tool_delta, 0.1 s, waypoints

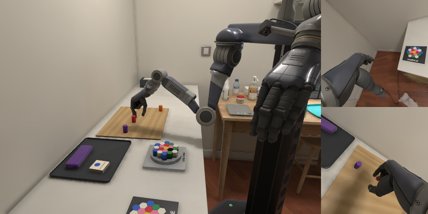R -119 426 1068, 0 100 0, -96 0 28, 17, tips 15 24 124, 15 70 126, 7 43 74, -10 40 65, -21 39 60. L 213 169 373, 0 100 0, 79 0 62, 96, tips 15 12 123, 21 -106 124, 4 -106 125, -13 -107 122, -28 -104 102. Base. Camera 522, 0 34 94, 100 1 0

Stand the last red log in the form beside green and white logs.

R474524499500500518501t500500500i501500500m500501499r500500500l500500500 L499500500 B500500501
